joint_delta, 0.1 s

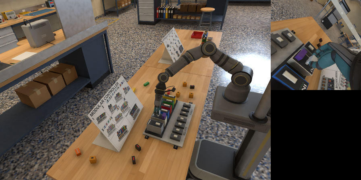R joints 7 53 47 84 -3 39 -68, 479 299 127, 1 -1 -100, 0 100 -1, 18, tips 14 24 104, 19 55 105, 4 55 105. Torso joints 582. Base. Camera 213 1042 889, 40 -70 -60, -89 -44 -7

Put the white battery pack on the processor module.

R498512499486500515495485t503525490i498483494m500491496 B500500500
